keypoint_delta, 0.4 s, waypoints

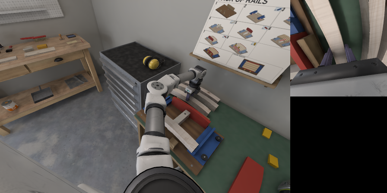R 324 595 583, 3 100 3, 77 -4 64, 37. Base. Head 22 45. Camera 662, 0 71 71, 100 0 0

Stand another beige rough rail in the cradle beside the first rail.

R467430471589488573530478523 B500500500 E500500
